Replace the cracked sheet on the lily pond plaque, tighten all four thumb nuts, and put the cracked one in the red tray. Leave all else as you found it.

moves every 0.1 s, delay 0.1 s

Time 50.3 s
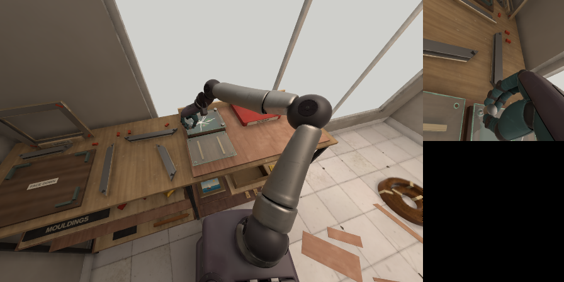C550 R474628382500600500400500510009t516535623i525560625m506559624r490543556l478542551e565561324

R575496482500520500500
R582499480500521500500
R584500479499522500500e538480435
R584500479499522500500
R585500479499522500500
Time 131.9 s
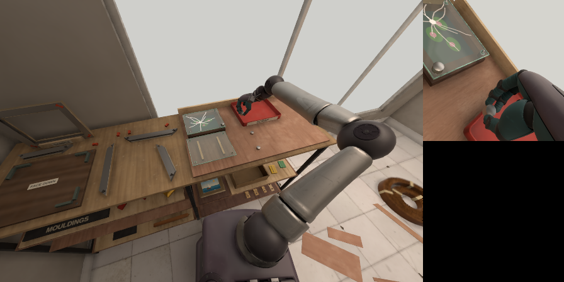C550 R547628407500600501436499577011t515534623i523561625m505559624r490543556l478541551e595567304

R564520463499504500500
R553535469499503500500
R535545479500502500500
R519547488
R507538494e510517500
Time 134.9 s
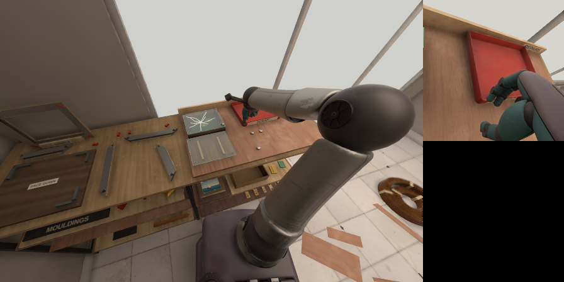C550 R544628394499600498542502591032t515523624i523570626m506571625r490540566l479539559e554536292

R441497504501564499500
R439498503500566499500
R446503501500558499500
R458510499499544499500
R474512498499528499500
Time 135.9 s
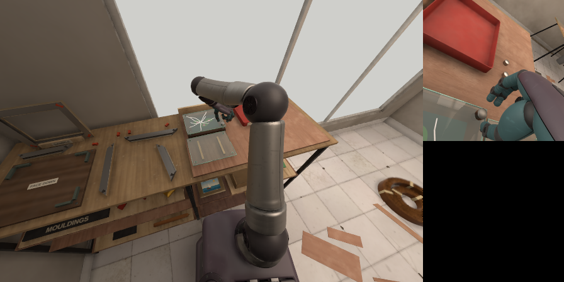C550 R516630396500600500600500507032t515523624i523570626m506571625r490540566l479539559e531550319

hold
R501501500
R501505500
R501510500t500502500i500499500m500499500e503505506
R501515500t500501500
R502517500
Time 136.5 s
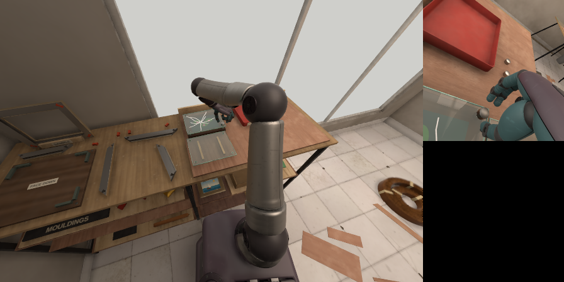C550 R516632397500600500600500507031t515524624i523570626m506570625r490540566l479539559e531550320

R501515500t501508498i500496499m500496499
R501511499t500505500i500495500m500495500
R501507499m500495500
Rt499501501i500496501m500496501
Rt500503500i500495500m500495500
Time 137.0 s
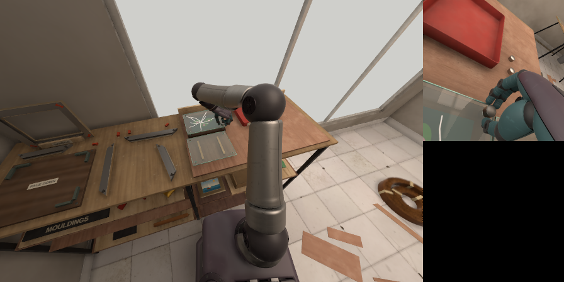C550 R516637397500600500600500507021t515529624i523565626m506565625r490540566l479539559e531552322

Rt500504500
Rt500504499i500497499m500498499
R501500499500498500500t501513496i499493497m499494497r500500498l500500498
R501500499500491500500t502523491i498488495m499489494r500500497
R501500499500481500500t503525490i498486495m499488494l501500497
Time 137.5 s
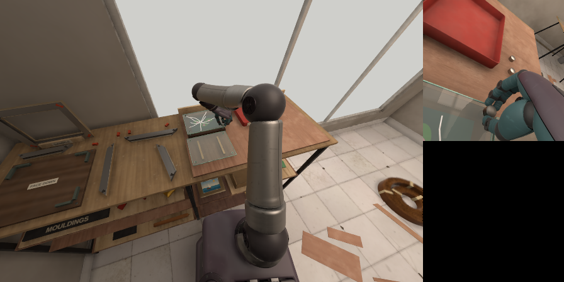C550 R516637397500600500600500508013t515533624i523561625m506561625r490540565l478539558e531552322

R501500499500463500500i498485495r500500497
R501500499500445500500t501524490m500490496r500500497l501501498e525474468
R501500498500432500500i498487495l501501498
R501500498500426500500r500500497l500500498
R501500498501423500500i498488496l500500498
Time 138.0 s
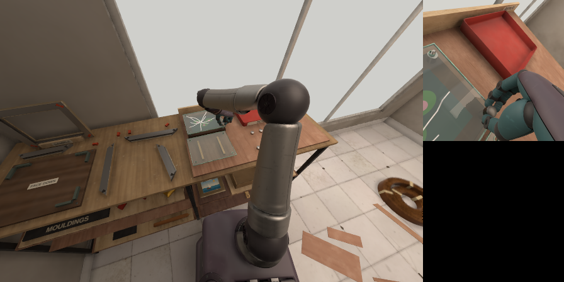C550 R516637397500600500579501562010t517534624i524559625m506559624r490540560l479540555e537545313

R501500498501423500500e548488469
R501500497501427500500i498489496r500501498l500501498
R502501498501431500500t499521492i498490496m500492496
R502501498501435501500t499520492r500501498l500501498e587533506
R502501499501437501500m500491496r500501499
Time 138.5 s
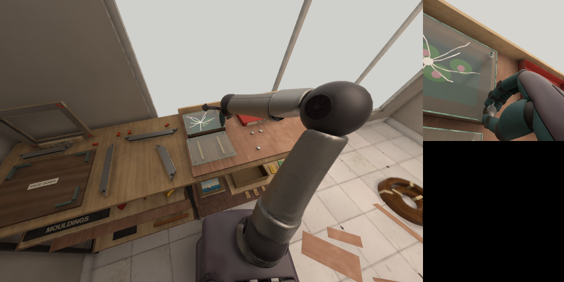C550 R516637397501600499494501600011t516534623i523559625m506560624r490541557l478541552e555541302

R502500499501437502500t500522491i498488496m500489496l500501499
R503499500501435502500t500523490r499502499e594597533
R503499500500431502500t500524490m499489495
R503499500500427502500
R503499500500424502500
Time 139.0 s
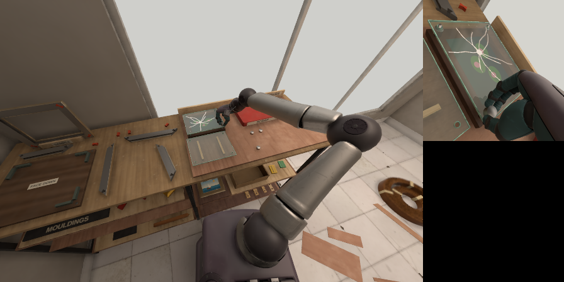C550 R516637397502600500421501561011t515534623i523559625m506560625r490543556l478542551e589567311

R502500500499422502500t500523491e483573557
R501500500499423501500
R500500499499435501500
R500500499498450501500t500518494i499491497m500492497
R500499498498468501500t500507498i499497499m500497499
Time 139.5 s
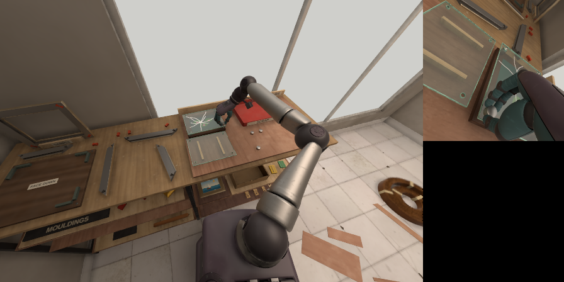C550 R516637397500600502404501472011t515534623i523559625m505560624r490543556l478542551e587593330

Rt500499500i500501500m500501500
R500498498499499500500t500498500i500504500m500503500e497504503
R500497498499514500500t500496500i500505500m500505500
R500496498500535500500t500491500i500510500m500510500r500499502l500499501
R501496498500553500500t500491500m501508500r500498506l501498505e541479463
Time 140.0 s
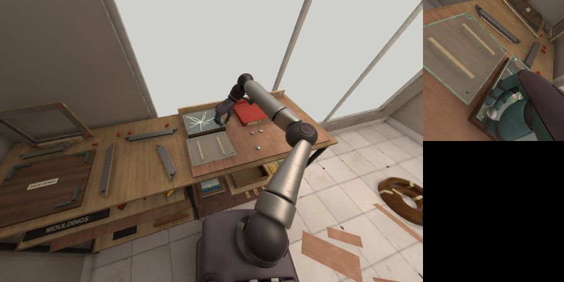C550 R516636397500600500408500460019t515529624i524563625m505564625r490543556l478542551e581595335

R501497498500567500500t500494500r500499504l500498503e543466452
R500498497500574501500t500499500r500499503l501498505
R499499497500576501500r501498504l501499504
R499500497501575502500
R499501497501572502500r500499503e457404453
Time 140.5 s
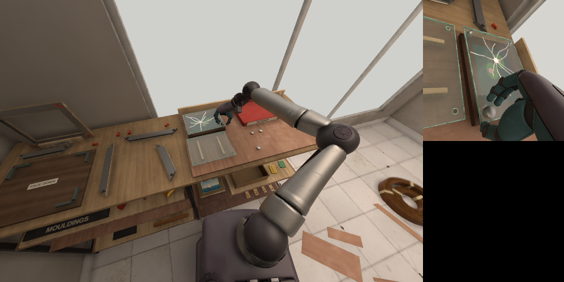C550 R516635397502600499411502545033t515523624i524570625m506571625r490540563l479539557e593581318

R500501498501569501500l500500502
R500500498501567501500r500501501e407412466
R500498499501566501500r500501501
R501496499502566500500r500501501
R502495500502569500500i500502501m500500501e416471494
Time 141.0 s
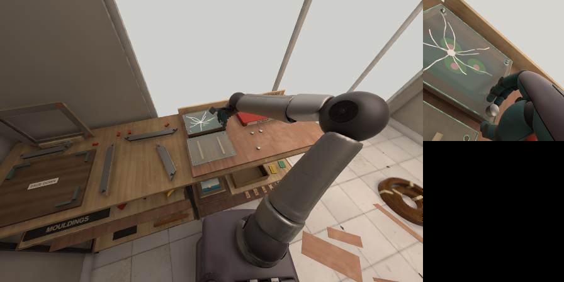C550 R516637396500600498479502598032t515523624i524569625m506571625r490540565l479539560e569547304

R502495501502573500500e432490508
R502495502502576499500i500502501e446505523
R501496501502578499500e453516535
R500498500501579498500e458525543
R499500499501576498500t500505501i500493500m500493500
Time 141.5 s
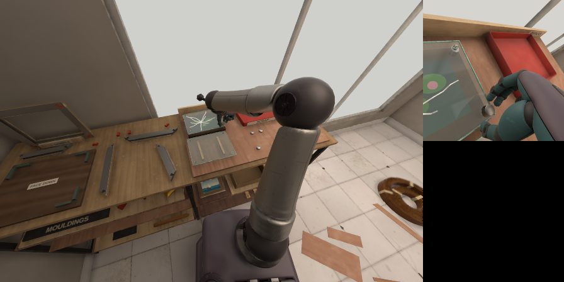C550 R516636397498600499568502573033t515523624i524572626m506571626r490540566l479539560e543541307

R499502498500564498500t500502500i500497499m500498499
R498504497499548499500t501511498i499493498m500494498r500500499l500500498
R499504497499529499500t500505500i500494500m500495500r500500501l501500500
Rt500503501i500497501m500496501
Rt499500501i501502501m500497501r500500501l500500501
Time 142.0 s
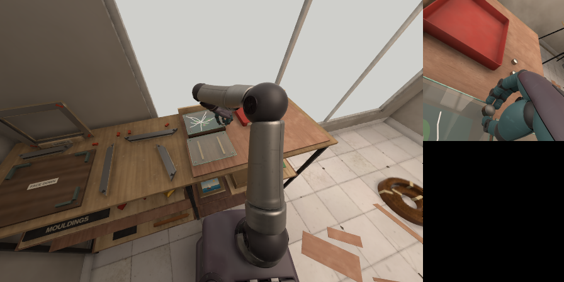C550 R516637397500600501599500511018t516531624i524564625m506564625r490540566l479539559e532551320

Rt499503500m500497500
Rt500510497i499492498m500494498r500500498l500500499
Rt502520493i498486496m499491496r500500497l501500497
Rt502522492i498485496m499490495r500500497
Rt503521492i498486496r500500497l501500497
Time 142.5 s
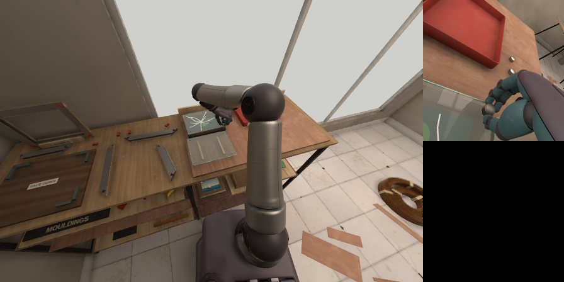C550 R516637397500600500600500508011t515535623i524563625m506558624r490540564l479539558e531552321

Rt503521491i498485495r500500497l501500497
R500500499t503522491i497484495m500492497r500500497
Rt503521491r500500497l500500498
Rt502518493i497486495m500494497r500500497l500500498
Rt502517494i498486496m500495498l500500498
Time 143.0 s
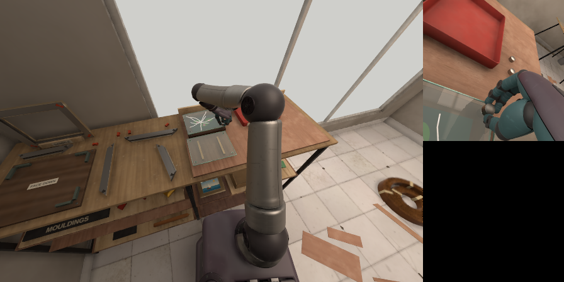C550 R516637397500600500600500508009t515536623i524563626m505557624r491540560l479539554e531552321

Rt502514495i498488496m500496498r500501498l500501498
Rt502512496i498489497m501497499
Rt502510497i498490497m501498500r499501499
R501500499500496501500t501508497m500499499r499501499l500501499
R501500499500488501500t501506498i499492497m500499499
R501500499500473500500t501505499i499492498r500501499l500501499e513486485
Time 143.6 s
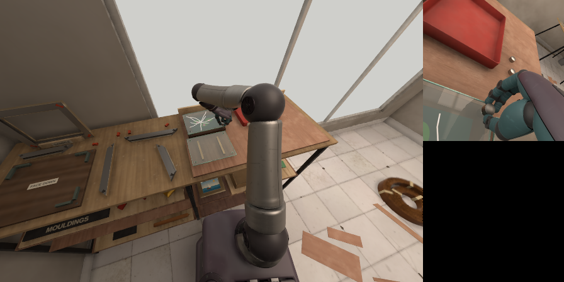C550 R516637397500600500600500510011t515535624i524563626m506558624r490541557l479541552e531552321

R501500499500454500500t501511497i499490497m500497500r500501500l500501500
R501500499500438500500t502520492i498485495m500493497
R501500499500428500500t503524490i497482493m500492496r500501500e536472458
R500500499500423500500t502521492i497483494m500495498
R499500499500421500500t503515495i498485496r500501499l500500499
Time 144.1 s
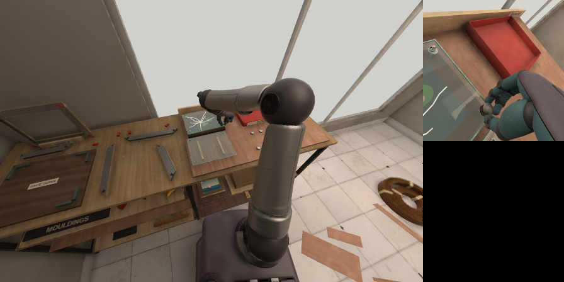C550 R517637397500600500573500568005t513538622i524565626m506552621r490542557l478542551e538544312

R498500498501423501500t502490504i500498500m500508504r500498506l501498505e552493474
R500499497501428501500t500487505l501498506
R500499498502433501500i501504501e580523499
R499500499502436501500t498489503i502502501r500500502
R499498501502443501500t498494501i502501500r500500502l500500502
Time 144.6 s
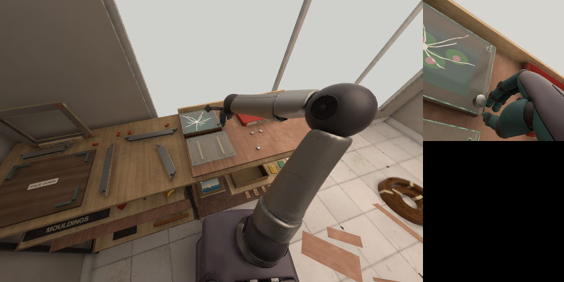C550 R517638397501600498486502599009t516536624i522559625m506560625r490540563l479540557e558542303

R499497500502460502500t499499500r500500502
Rr500500502l500500502
R499497498501490501500r500500502
Rt500501500i501503501l500499501
R500500499
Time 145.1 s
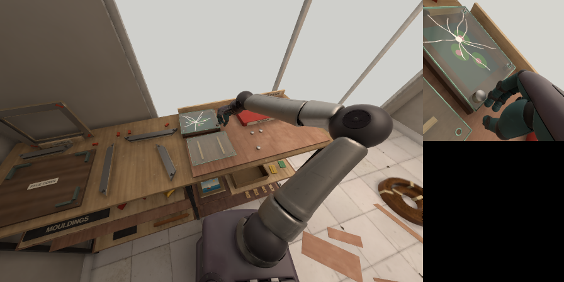C550 R516637397500600500446500584011t515533625i524559625m506560625r490540566l479540559e581556307

hold
hold
R500499499t500495500i501508501m500505500
Rt500489500i501515500m500511500
Ri501516500
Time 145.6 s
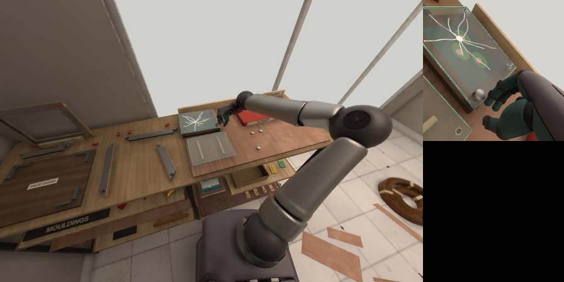C550 R517637397500600500445500584016t515531625i524563626m506563625r490540566l478539560e582557307

R499498499i500514499
R499494499i500510500
R500487499500502500500i499501500
R499478499500510500500i499495501
R497473498500522500500i499493500
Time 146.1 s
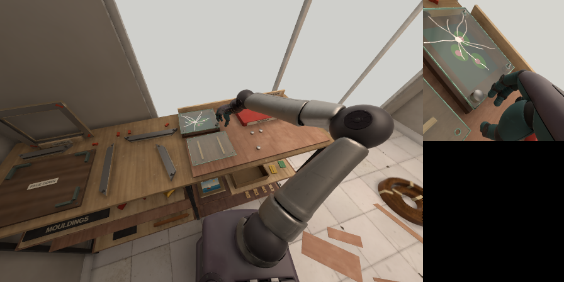C550 R516635397500600500446500584036t515523625i524577625m506571625r490540566l478539560e582556306

R494477497500537500500
R492483497500550500500e419451477
R491488497500559500500i500499500e416462484
R491490498501564500500e425477495
R492492498502566499500e438491507
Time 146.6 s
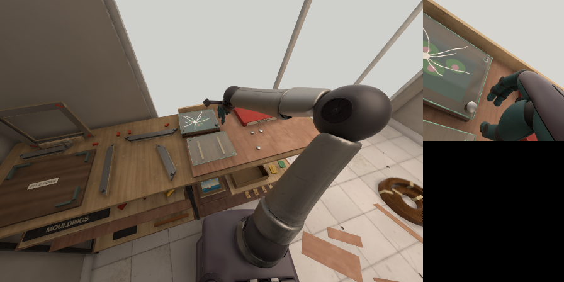C550 R514629396500600498497502600033t515523625i523571625m506571625r490540566l478539560e561541300

R493494499502566499500e449502520
R492496498502566499500e457512531
R492498498501566499500
R491500497501566498500
R491502496500564498500
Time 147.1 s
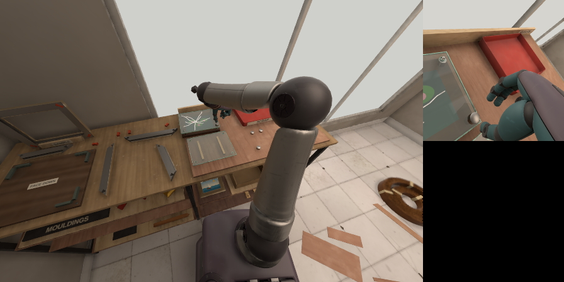C550 R511627396498600500574501567033t515523625i523571625m506571625r490540566l478539560e541540306

R492507496499553499500
R495510496499539499500
R498510497499524499500
hold
hold
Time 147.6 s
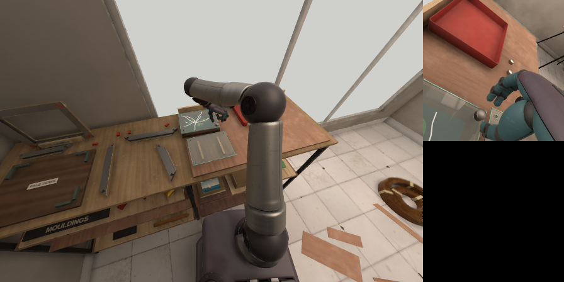C550 R509629395500600500599500514033t515523625i523571625m506571625r490540566l478539560e530549318

hold
hold
hold
R500504500
R500509500t500502500m500499500e502505506
R499514501t501509499i500497500m500496499r500500499l501501499
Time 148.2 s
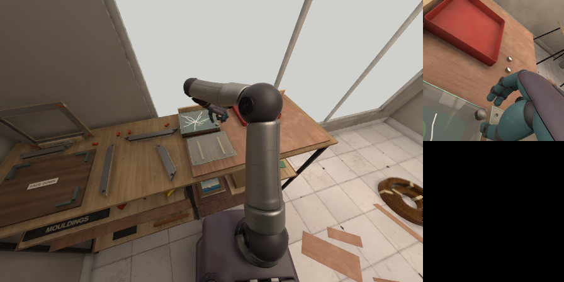C550 R508630395500600500599500512033t515523625i523571625m506571625r490540566l478539560e529551320

R500516501t500503500i500496500m500497500r500499500l501500500
R500515500t501508498m500496499r500500499l500500499
R501512499t500503500i500496500m500496500r500500501l500500501
R501507499500499501500i500496500m500495500
Rt499501501i500496500
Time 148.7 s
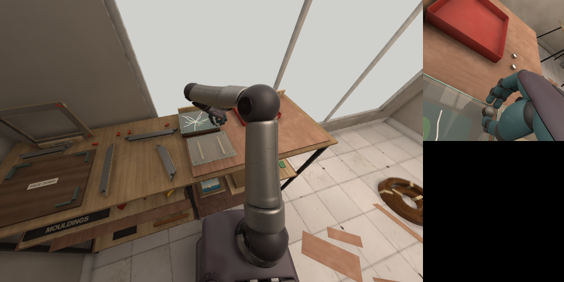C550 R508636396500600500599500512020t516531624i523566625m506565625r490540566l479539559e529553322

Rt500502500i500495500m500496500
Ri500499500m500499500l500500499
Rt501513496i499494498m500494498r500500498l500500498
Rt502522491i498490496m499490495r500500497l500500497
R504499500t503526489i498487495m499487494l501500497
R509499501t503524490r500500497
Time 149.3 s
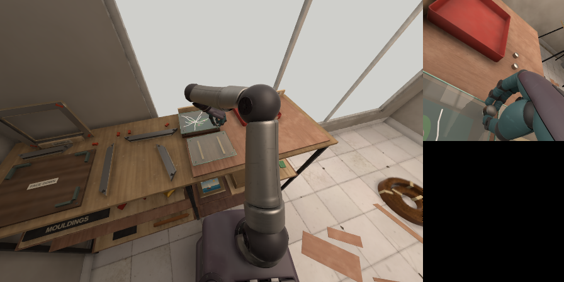C550 R508637396499600500599501513012t515534623i523561625m506561625r490540565l479539558e529553322

R513499501i498487496r500500497l501501498
R515498502t503524490i498488496r500500497l500500498
R516498502m500490496r500500497l500500498
R517499502m500491496r500500497l500500498
R516499501
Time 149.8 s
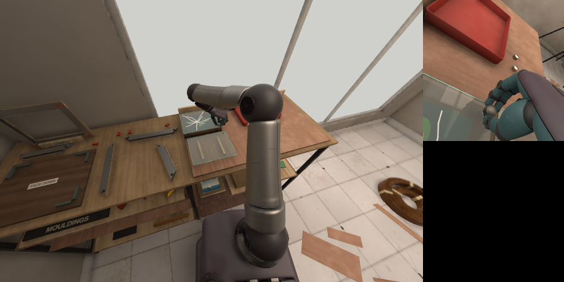C550 R511637396499600500599501513010t515534624i523560625m505559624r490540560l479539555e531552322

R515499501r500501497l500501498
hold
hold
Rr499501499l500501499
hold
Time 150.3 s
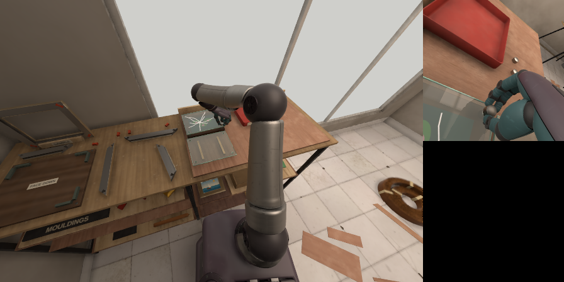C550 R515637397499600500599501513010t515534624i523560625m505559624r491541557l479541552e532552321

hold
Rr500502499
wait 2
R502499499500499500500
R501499499500492500500
R501499499500481500500
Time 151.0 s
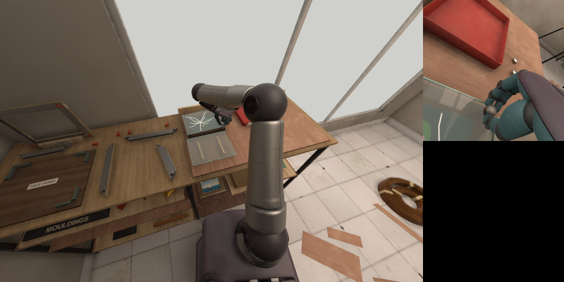C550 R515637397500600500599500513010t515534623i523560625m505559624r490543556l478541551e532552321

R501498499501463500500e518482479
R501499499501445500500
R501499499501432500500
R501499498500426500500
R500499498500426500500e542481464
